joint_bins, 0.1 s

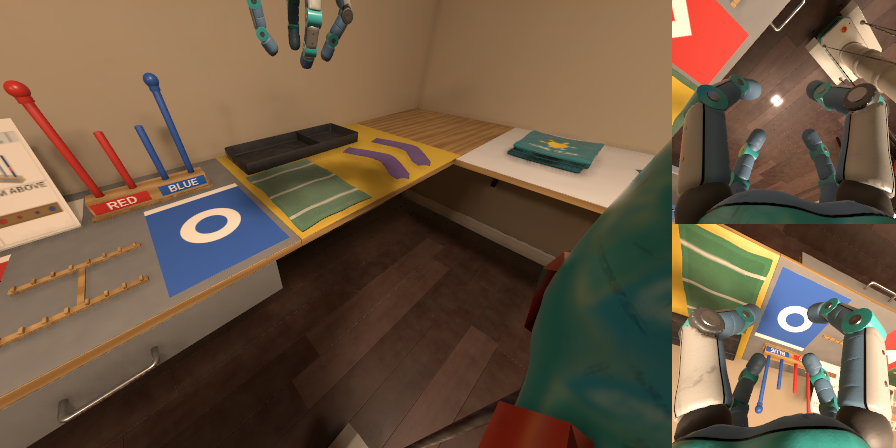R joints 89 75 -76 119 92 -80 -3, 440 -268 1230, 25 0 -97, 38 92 10, 56, tips 0 -34 123, 35 0 123, 0 35 123, -35 0 123. L joints 88 54 -62 90 -81 103 -35, 487 224 1274, 0 0 -100, 0 -100 0, 55, tips 0 34 123, 35 0 123, 0 -35 123, -35 0 123. Torso joints 628. Base. Head -42 39. Camera 137 -57 1234, 58 -52 -63, -67 -74 0

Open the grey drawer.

129 127 128 128 128 127 129 113 128 128 128 128 128 128 128 128 128 128 128 128 127 129 128 129 128 128 127 113 128 128 128 128 128 128 128 128 128 128 128 128 128 128 129 125 128 128
